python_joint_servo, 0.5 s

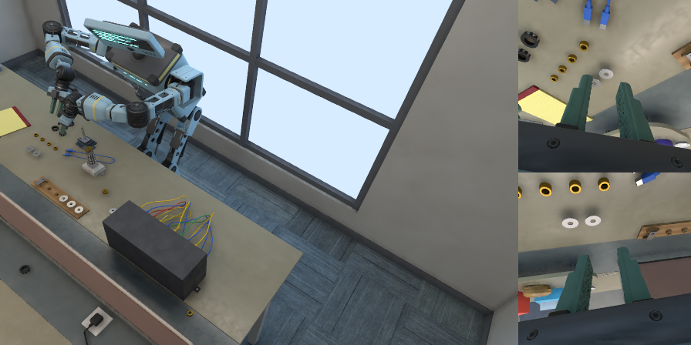R joints 145 63 -122 133 55 -57 70, 510 -248 194, 62 13 -77, -20 98 0, 28. L joints 124 6 -92 79 89 -65 11, 567 -102 199, 21 -36 -91, 88 47 2, 27. Torso joints 381. Base. Camera 1348 1387 1568, -62 -30 -72, -55 83 12
right.servo_j([2.535, 1.099, -2.124, 2.318, 0.963, -0.994, 1.227])
right.gripper.move(0.028)
left.servo_j([2.160, 0.110, -1.608, 1.378, 1.556, -1.135, 0.198])
left.gripper.move(0.027)
torso.move(0.381)
base.move(0.000, 0.000, 0.000)

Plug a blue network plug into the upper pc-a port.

left.servo_j([2.089, 0.110, -1.642, 1.386, 1.487, -1.081, 0.215])
